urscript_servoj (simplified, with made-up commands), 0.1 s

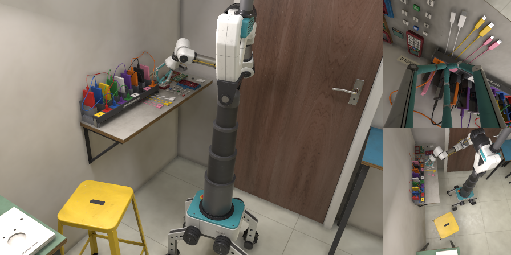R joints -7 35 -12 125 12 -79 -49, 508 -355 936, 54 -10 -83, 21 98 2, 1, tips 0 -10 197, 6 2 197, -5 1 197. Torso joints 518. Base. Camera -279 1322 1737, 27 -81 -52, -94 -34 4
servoj([-0.1268, 0.6140, -0.2067, 2.1813, 0.2174, -1.3806, -0.8608])
rq_move(253)
set_thumb([0.000, -0.010, 0.197])
set_index([0.006, 0.002, 0.197])
set_middle([-0.005, 0.001, 0.197])
set_torso([0.518])
set_base([0.000, 0.000, 0.0000])

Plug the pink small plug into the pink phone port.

servoj([0.1529, 0.5806, -0.3351, 2.1356, 0.5048, -1.8531, -0.8128])
rq_move(251)
set_thumb([0.000, -0.012, 0.199])
set_index([0.007, 0.004, 0.198])
set_middle([-0.007, 0.004, 0.198])
set_base([0.000, 0.000, -0.0002])
